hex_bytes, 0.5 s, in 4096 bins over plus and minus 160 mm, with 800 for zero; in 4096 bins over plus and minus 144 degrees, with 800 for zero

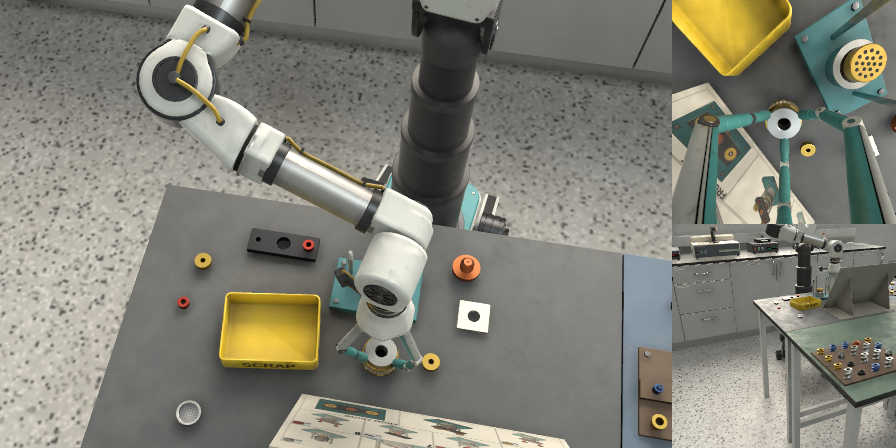R 62 1241 457, 0 100 0, 94 0 34, 45, tips 0 -29 198, 25 15 200, -24 15 199. Base. Camera 2065, -1 87 49, 100 1 0

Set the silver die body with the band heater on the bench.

7FE803811800800800B778006028A0AA599695954B983967800800800
